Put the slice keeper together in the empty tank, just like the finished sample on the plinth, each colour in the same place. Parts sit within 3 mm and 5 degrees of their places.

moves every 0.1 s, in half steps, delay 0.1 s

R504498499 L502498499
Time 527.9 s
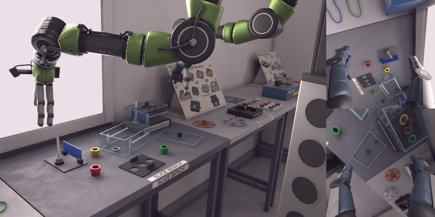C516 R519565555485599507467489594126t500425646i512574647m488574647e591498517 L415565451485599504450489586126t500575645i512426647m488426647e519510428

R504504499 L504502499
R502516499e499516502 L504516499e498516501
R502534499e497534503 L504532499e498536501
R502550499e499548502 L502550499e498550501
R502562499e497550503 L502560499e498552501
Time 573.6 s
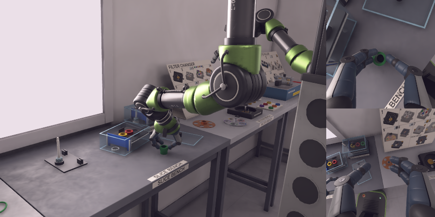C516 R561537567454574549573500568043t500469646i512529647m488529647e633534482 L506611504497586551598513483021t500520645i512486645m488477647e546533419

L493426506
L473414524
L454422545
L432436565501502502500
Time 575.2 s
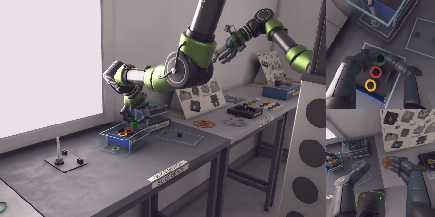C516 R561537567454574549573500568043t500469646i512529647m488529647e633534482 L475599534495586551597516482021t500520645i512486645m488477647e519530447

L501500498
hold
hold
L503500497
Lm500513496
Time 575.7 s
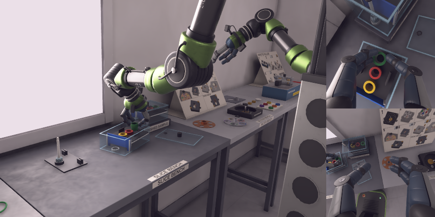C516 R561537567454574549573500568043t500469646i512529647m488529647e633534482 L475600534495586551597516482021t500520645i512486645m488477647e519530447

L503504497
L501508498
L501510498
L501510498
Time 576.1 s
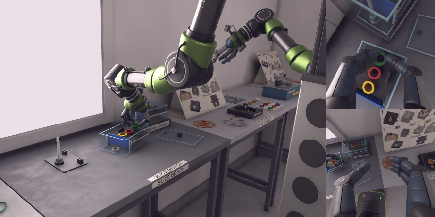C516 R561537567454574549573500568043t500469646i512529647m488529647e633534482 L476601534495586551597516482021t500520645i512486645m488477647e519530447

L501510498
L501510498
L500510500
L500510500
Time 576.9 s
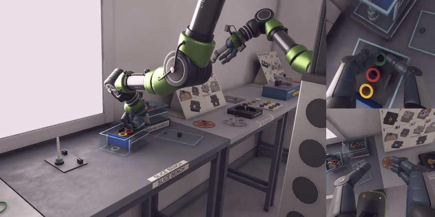C516 R561537567454574549573500568043t500469646i512529647m488529647e633534482 L476604534495586551597516482021t500520645i512486645m488477647e518530448

hold
hold
L501498498t500495499m500510497
Lt500498500m500503499
L502496499t500501500i500499500m500499500
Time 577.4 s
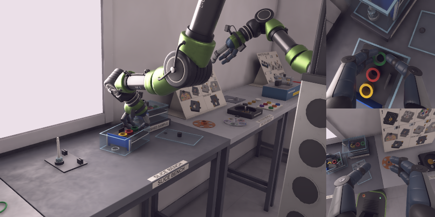C516 R561537567454574549573500568043t500469646i512529647m488529647e633534482 L476604534495586551597516482021t500520645i512486645m488477647e518530448

Lt500502500i500498500m500498500
L500498500t500504500i500496500m500497500
L499494498t500504500i500495500m500497500
L494476493501498502500
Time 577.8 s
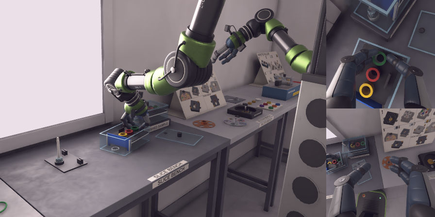C516 R561537567454574549573500568043t500469646i512529647m488529647e633534482 L476604534495586551597516482025t500522645i512485645m488475647e518530448

L487456483499496502500t500497501i500498502m500505500
L464454458493486504500
L439464431489478505500
L422474413487472507500t500498499m500502499
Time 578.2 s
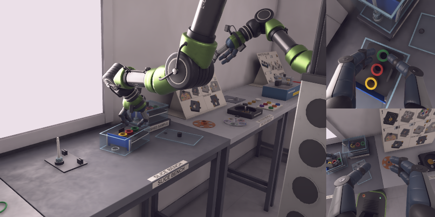C516 R561537567454574549573500568043t500469646i512529647m488529647e633534482 L472598530491587549597518486025t500522646i512481646m488477647e520531444

L414478407487470507500t500499500m500503500
L413480405486470508500
L411478405486468508500
L412478407486468508500
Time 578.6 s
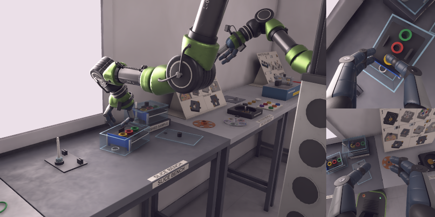C516 R561537567454574549573500568043t500469646i512529647m488529647e633534482 L458595515481589541598521500023t500520646i512481647m488480647e520531441

L414480407486468508500
L414480407486468508500
L414480407486470508500
L413478405486470508500
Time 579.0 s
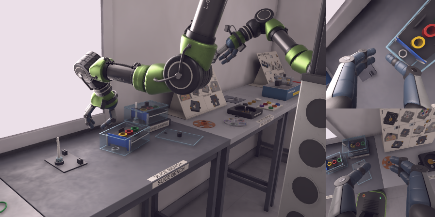C516 R561537567454574549573500568043t500469646i512529647m488529647e633534482 L442592499471591529595525517022t500520646i512481647m488481647e518531438

L414480407486470508500
L422488415486472508500
L434498428487476507500
L459502453491484504500
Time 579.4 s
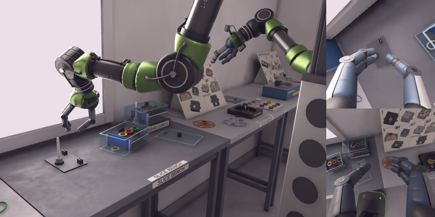C516 R560537567454574549573500568043t500469646i512529647m488529647e633534482 L425588481462591514589532532022t500520646i512481647m488481647e511530437

hold
L496498493
hold
hold
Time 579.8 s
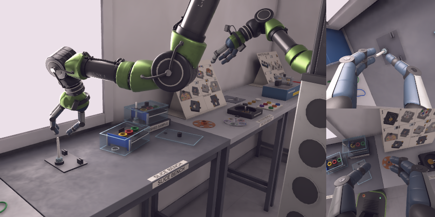C516 R560537567454574549573500568043t500469646i512529647m488529647e633534482 L421589476460591509587534536022t500520646i512481647m488481647e510529437

hold
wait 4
L502500493
L502500485
L502500485500498500500
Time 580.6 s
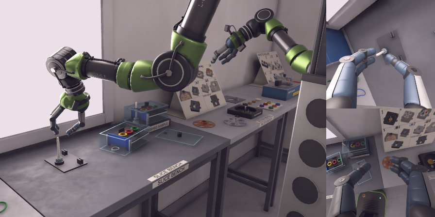C516 R560537567454574549573500568043t500469646i512529647m488529647e633534482 L421589476460591509587534536022t500520646i512481647m488481647e510529437

hold
hold
hold
L492516500503500497500
L482534501505500495500
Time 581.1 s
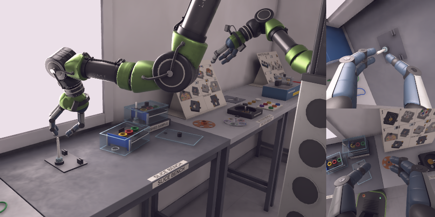C516 R560537567454574550573500568043t500469646i512529647m488529647e633534482 L421589475460591509587534537022t500520646i512481647m488481647e510530436

L478542502
L482540503t500495500i500504500m500505500
L490526503t500494500i500505500m500506500
L496512501t500494500i500505500m500506500
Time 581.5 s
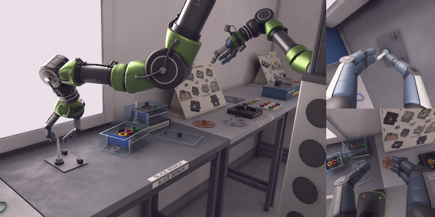C516 R560537567454574549573500568043t500469646i512529647m488529647e633534482 L418597475463592510587531537019t500518646i512483647m488482647e505527437

L500502500t500494500i500505500m500506500
Lt500494500i500505500m500506500
Lt500494500i500505500m500506500
Lt500494500i500505500m500506500
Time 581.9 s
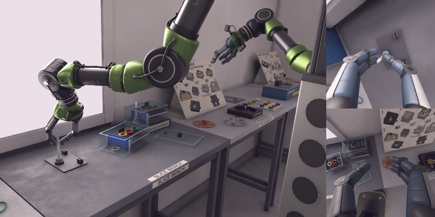C516 R560537567454574550573500568043t500469646i512529647m488529647e633534482 L417598475463592511587531537007t500512646i512488647m488489647e504527437

Lt500499500i500505500m500501500
Lt500500499i500506500m500501499
Lt500495498i500502499m500506498
L502496499t500493497i500501498m500507497
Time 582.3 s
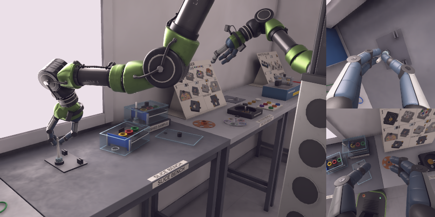C516 R560537567454574549573500568043t500469646i512529647m488529647e633534482 L417598475463592510587531537001t500510646i512494647m488490648e504527437

L502480499
L504460501i500500499
L512448505t500495498
L522446513
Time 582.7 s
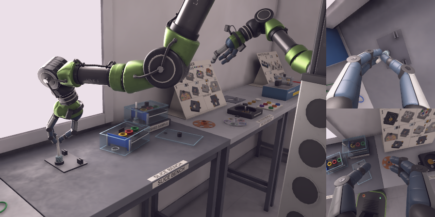C516 R560537567454574550573500568043t500469646i512529647m488529647e633534482 L417595475463592510587531537000t500508645i512495645m488490647e505528437

L545452532500502500500
L570458548499502502500
L590462561
L598464568
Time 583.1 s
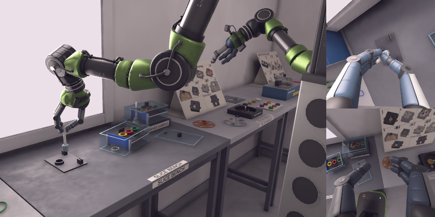C516 R560537567454574550573500568043t500469646i512529647m488529647e633534482 L426586481462592510587532536000t500508645i512495645m488490647e514530437

L599464569
L599466569501502502500
L598466568
L596466568
